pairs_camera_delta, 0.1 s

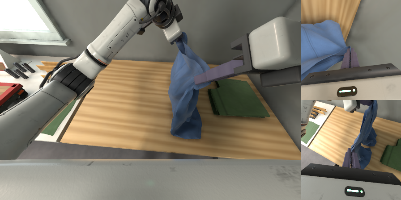R 139 -56 274, -31 7 95, 94 -9 32, 3. L 127 -287 461, 48 -16 86, -40 -91 6, 3. Base. Head 0 55. Camera 1323, 0 -57 -82

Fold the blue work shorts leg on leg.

R: position x=+0 y=+0 z=+0 rotation rx=+0.0 ry=+0.0 rz=+0.1 grip=-3 | L: position x=+0 y=+0 z=+0 grip=-3 | base forward=+0 left=+0 turn_left=+0.0 | head pan=+0.0 tilt=-0.1
